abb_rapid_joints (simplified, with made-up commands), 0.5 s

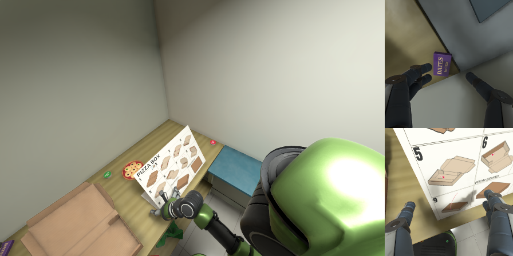R joints -19 -26 133 30 -67 81, 417 -84 961, 67 0 -75, 14 -98 13, 126, tips 0 -75 145, 12 74 147, -12 73 147. L joints 35 40 53 -23 -59 -128, 642 631 926, 17 -4 -98, 22 97 0, 64, tips 0 41 145, 12 -40 147, -12 -40 146. Torso joints 686. Base. Head -33 41. Camera 105 -43 1699, 63 -41 -66, -54 -84 0
T_ROB_R: MoveAbsJ [-18.8,-26.2,133.0,29.9,-67.1,81.1], v10, fine, tool0;
T_ROB_R: g_MoveTo 126.1;
T_ROB_R: Set_thumb [0.0,-75.1,145.2];
T_ROB_R: Set_index [11.5,73.7,147.0];
T_ROB_R: Set_middle [-11.5,73.3,146.8];
T_ROB_L: MoveAbsJ [34.7,40.1,53.3,-22.9,-58.6,-128.0], v10, fine, tool0;
T_ROB_L: g_MoveTo 64.4;
T_ROB_L: Set_thumb [0.0,41.3,145.2];
T_ROB_L: Set_index [11.5,-40.0,146.8];
T_ROB_L: Set_middle [-11.5,-40.4,146.2];
Set_torso [685.5];
Set_base [0.0,0.0,0.0];
Set_head [-32.7,41.4];

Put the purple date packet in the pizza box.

T_ROB_R: Set_index [11.5,73.6,147.0];
T_ROB_R: Set_middle [-11.5,72.9,146.8];
T_ROB_L: MoveAbsJ [33.0,39.0,51.7,-23.8,-56.2,-126.6], v50, fine, tool0;
T_ROB_L: g_MoveTo 64.7;
T_ROB_L: Set_thumb [0.0,41.5,145.2];
T_ROB_L: Set_middle [-11.5,-40.6,146.2];
Set_base [0.0,-0.1,0.0];
